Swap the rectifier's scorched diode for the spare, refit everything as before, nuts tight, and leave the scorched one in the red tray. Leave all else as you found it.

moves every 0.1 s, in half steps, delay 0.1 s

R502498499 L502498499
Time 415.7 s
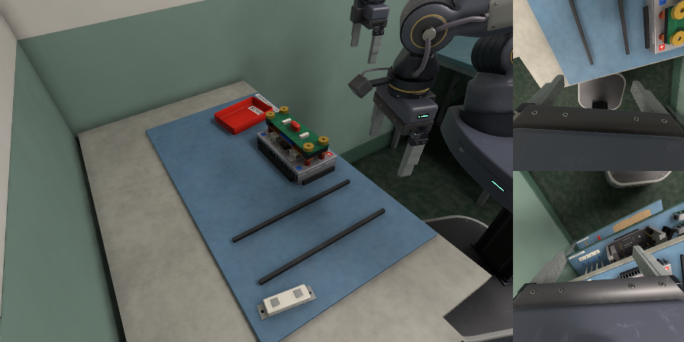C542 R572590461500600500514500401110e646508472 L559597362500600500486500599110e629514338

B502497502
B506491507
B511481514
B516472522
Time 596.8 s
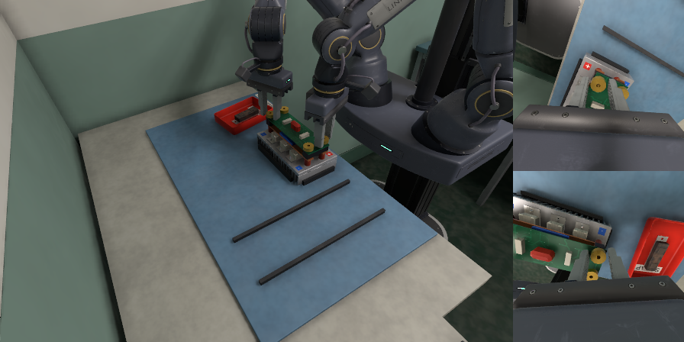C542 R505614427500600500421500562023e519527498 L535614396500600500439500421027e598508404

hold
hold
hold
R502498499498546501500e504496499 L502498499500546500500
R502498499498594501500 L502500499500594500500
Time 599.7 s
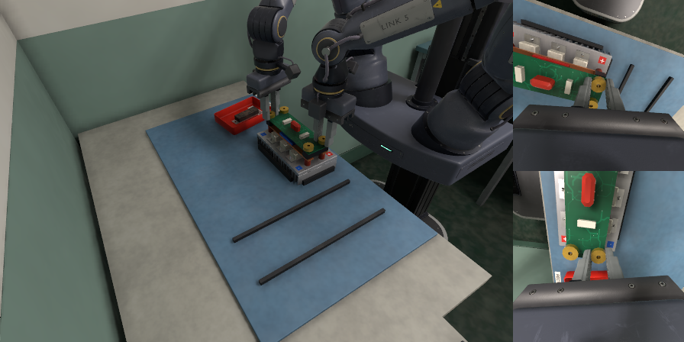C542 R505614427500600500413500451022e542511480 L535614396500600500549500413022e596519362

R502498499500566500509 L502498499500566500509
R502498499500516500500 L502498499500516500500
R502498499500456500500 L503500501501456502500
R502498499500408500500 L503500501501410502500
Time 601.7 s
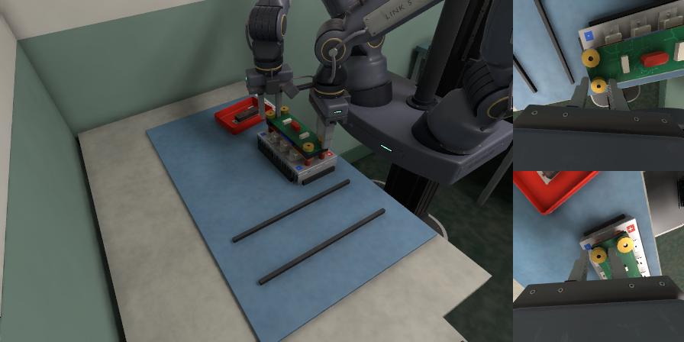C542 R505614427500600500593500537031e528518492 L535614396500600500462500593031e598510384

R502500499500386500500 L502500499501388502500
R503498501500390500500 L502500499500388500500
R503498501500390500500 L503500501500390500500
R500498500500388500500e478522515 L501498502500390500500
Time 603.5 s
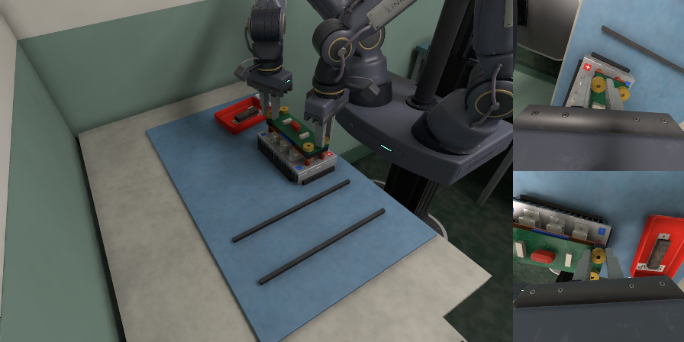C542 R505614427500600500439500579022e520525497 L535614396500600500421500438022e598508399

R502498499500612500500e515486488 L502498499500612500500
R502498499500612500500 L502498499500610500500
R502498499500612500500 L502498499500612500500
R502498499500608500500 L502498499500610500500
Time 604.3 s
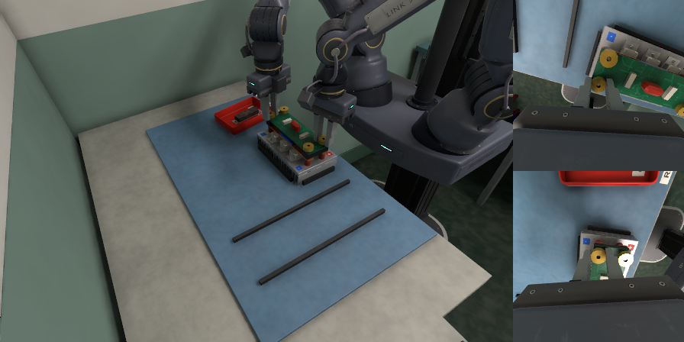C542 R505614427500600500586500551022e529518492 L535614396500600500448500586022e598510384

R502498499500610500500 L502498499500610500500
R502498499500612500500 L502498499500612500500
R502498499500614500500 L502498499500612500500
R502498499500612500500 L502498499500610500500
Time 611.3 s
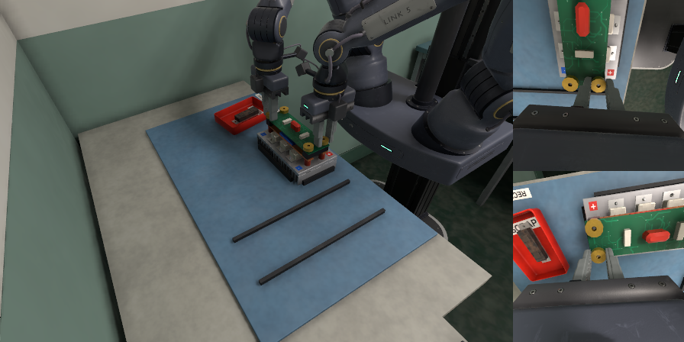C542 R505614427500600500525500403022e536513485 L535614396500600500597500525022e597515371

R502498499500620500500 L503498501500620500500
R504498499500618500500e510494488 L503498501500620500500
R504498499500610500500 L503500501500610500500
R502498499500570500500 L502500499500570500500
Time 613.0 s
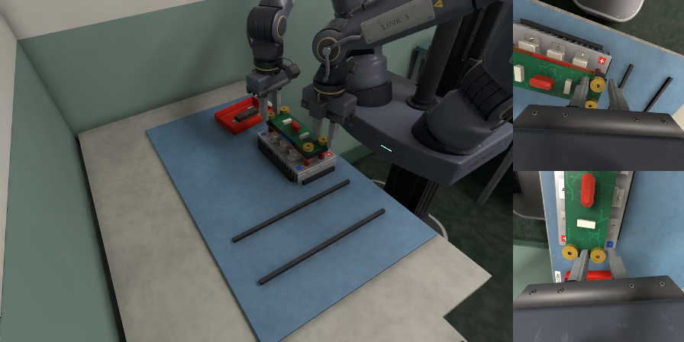C542 R505612427500600500426500433032e541511483 L535612395500600500567500426031e598517364

R511434545500444500500 L529432476500442500500
R515432563500420500500 L541430467500420500500
R518436575500406500500 L547438461500408500500
R516444577500402500500 L549446460500402500500
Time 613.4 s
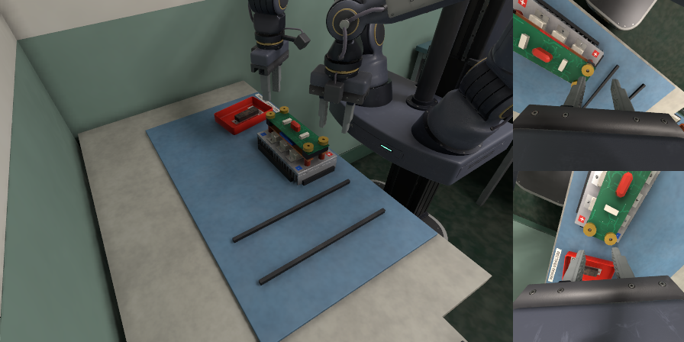C542 R508598437500600500465500406057e550508499 L542598390500600500594500465055e614511367

R517454573500406500500 L545456461500406500500
R513472557502426499500 L535472469500426500500
R509488540502448499500 L525488480500450500500
R503496520500472500500 L513498489499474498500
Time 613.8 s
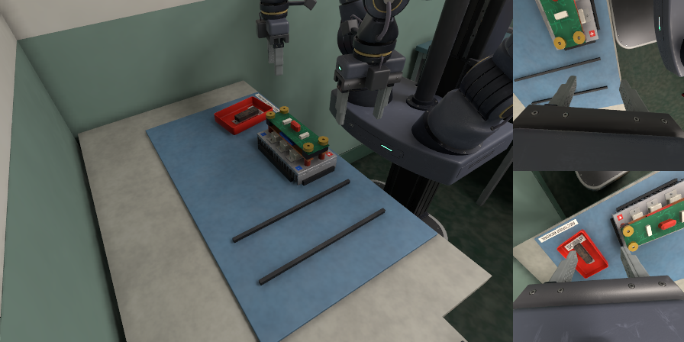C542 R511590451500600500525500403071e558507509 L550590382499600500596501527070e625508370

R503498507
R503500501 L503498501
hold
hold
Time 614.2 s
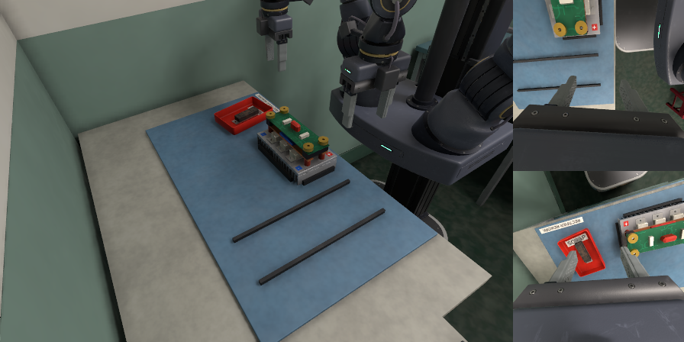C542 R511590453500600500533500406071e559507510 L551590381500600500594500534070e625508370

hold
hold
hold
hold
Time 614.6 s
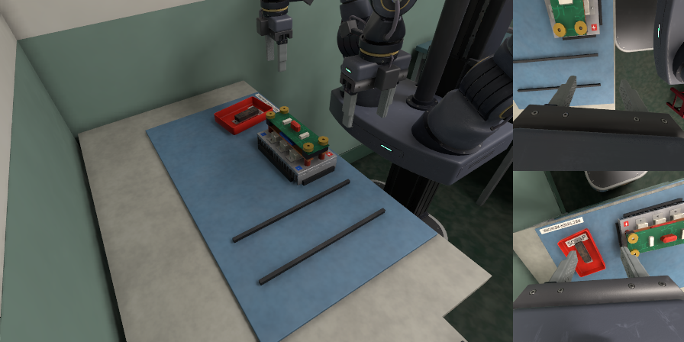C542 R511590453500600500533500406071e559507510 L551590381500600500594500533070e625508370

hold
hold
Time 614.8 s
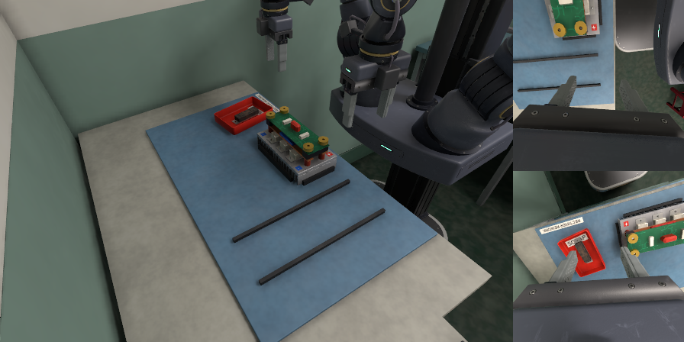C542 R511590453500600500533500406071e559507510 L551590381500600500594500533070e625508370

hold
L503500501
done
